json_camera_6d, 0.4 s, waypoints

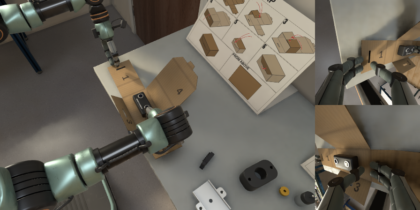R -18 59 759, -22 6 97, 39 92 3, 11, tips 0 -15 146, 12 13 146, -12 13 146. L -156 -161 883, 23 84 50, 38 39 -84, 15, tips 0 15 145, 12 -17 147, -12 -17 147. Base. Camera 1500, -1 -52 -85
{"right": {"position": [-0.018, 0.059, 0.759], "rotation": [0.892, -0.390, 0.228, 0.394, 0.919, 0.032], "gripper": 0.011, "thumb": [0.000, -0.015, 0.146], "index": [0.012, 0.013, 0.146], "middle": [-0.012, 0.013, 0.146]}, "left": {"position": [-0.156, -0.161, 0.883], "rotation": [0.895, -0.383, 0.229, 0.381, 0.391, -0.838], "gripper": 0.015, "thumb": [0.000, 0.015, 0.145], "index": [0.012, -0.017, 0.147], "middle": [-0.012, -0.017, 0.147]}, "base": [0.000, 0.000, 0.000]}

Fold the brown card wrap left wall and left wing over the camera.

{"right": {"position": [-0.019, 0.062, 0.765], "rotation": [0.892, -0.388, 0.233, 0.390, 0.920, 0.036], "gripper": 0.023, "thumb": [0.000, -0.015, 0.146], "index": [0.012, 0.024, 0.149], "middle": [-0.012, 0.024, 0.149]}, "left": {"position": [-0.145, -0.168, 0.830], "rotation": [0.896, -0.381, 0.230, 0.379, 0.385, -0.841], "gripper": 0.000, "thumb": [0.000, 0.015, 0.145], "index": [0.012, -0.012, 0.146], "middle": [-0.012, -0.013, 0.146]}, "base": [0.000, 0.000, 0.000]}
